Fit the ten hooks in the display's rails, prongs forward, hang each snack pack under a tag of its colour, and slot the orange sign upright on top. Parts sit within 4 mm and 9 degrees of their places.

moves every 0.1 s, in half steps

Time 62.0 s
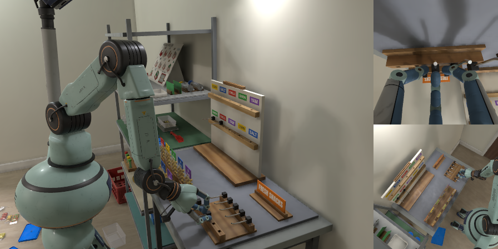C518 R512642454568567530501459591022t500476647i520512647m508495630e455517453

hold
hold
hold
Rt500503500i497498499
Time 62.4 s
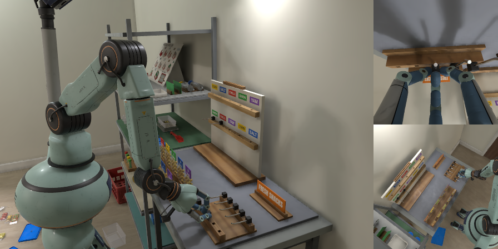C518 R512642454568567530501459591013t500483647i515509648m508495630e455517453

Rt500504499i495497498
Rt500506498i494496497
Rt500506497i493495496
Rt500506497i493494495
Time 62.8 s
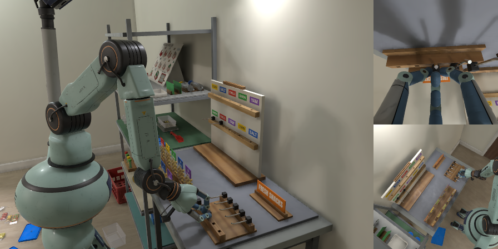C518 R512642454568567530501459591011t500485647i513509647m508495630e455517453

Rt500506496i493493495
hold
hold
R500478500
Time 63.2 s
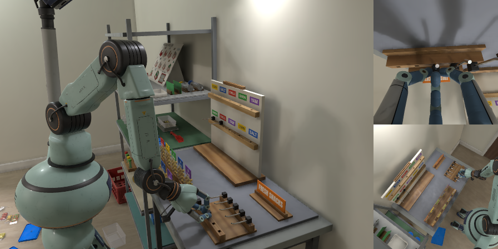C518 R512641454568567530501459591011t500485646i513509646m508495630e455517453

R499454503
R502442511
R508440522
R513442540
